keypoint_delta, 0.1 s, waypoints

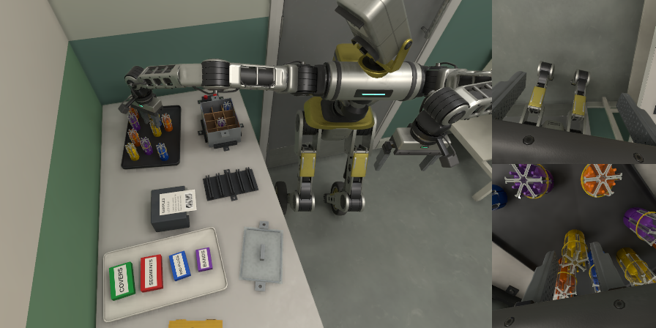R -348 855 801, 0 100 0, -90 0 44, 40. L 412 634 451, 0 100 0, -100 0 0, 110. Base. Camera 934, 1 81 58, 100 -1 0

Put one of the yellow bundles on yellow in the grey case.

R500500500490499505512499496 B500500500
